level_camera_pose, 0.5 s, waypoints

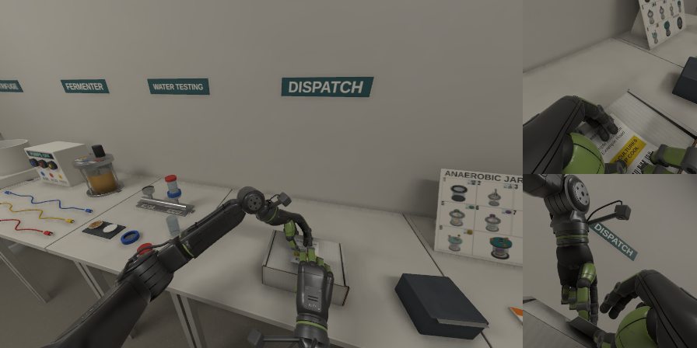R 119 424 333, 21 41 89, 10 -91 39, 21, tips 15 27 125, 23 63 126, 6 63 125, -10 40 66, -22 39 60. L 126 439 397, 38 81 -45, -69 -7 -72, 33, tips 15 -22 125, 23 -71 125, 6 -69 124, -10 -40 66, -21 -39 60. Base. Camera 1342, 0 44 90, 100 0 0
R530606333521541589510409539021t500500500i500500500m500500500r500500500l500500500 L532610349538581455431493428033t500500500i500500500m500500500r500500500l500500500 B500500500

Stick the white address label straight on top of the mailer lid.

R528606331521541589511409539015t500506498l501500499 L531612349537581455432491428040t500499499i500499500m499483505
